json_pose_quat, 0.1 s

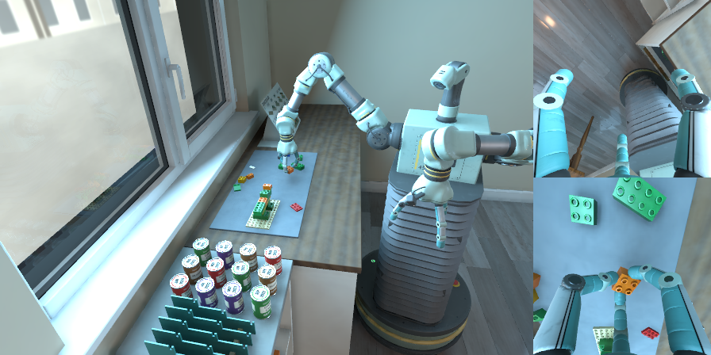R 75 -619 66, -2 0 -100, 34 94 0, 23, tips 0 -14 142, 20 7 145, -21 8 145. L 510 -16 240, 0 0 -100, 0 -100 0, 142, tips 0 82 147, 71 -41 147, -71 -41 147. Base. Camera 1325 -52 841, -75 -41 -51, -44 89 -7
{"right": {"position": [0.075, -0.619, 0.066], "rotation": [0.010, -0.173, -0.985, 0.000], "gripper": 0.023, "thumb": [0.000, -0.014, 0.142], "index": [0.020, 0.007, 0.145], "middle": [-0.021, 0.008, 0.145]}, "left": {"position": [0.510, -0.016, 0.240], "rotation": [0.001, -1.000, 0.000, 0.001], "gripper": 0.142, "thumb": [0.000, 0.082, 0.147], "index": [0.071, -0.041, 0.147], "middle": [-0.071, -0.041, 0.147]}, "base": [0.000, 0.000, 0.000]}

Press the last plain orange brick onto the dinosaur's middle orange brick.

{"right": {"position": [0.159, -0.616, 0.094], "rotation": [0.005, 0.122, -0.992, -0.001], "gripper": 0.008, "thumb": [0.000, -0.004, 0.137], "index": [-0.013, -0.002, 0.125], "middle": [0.012, -0.002, 0.125]}}
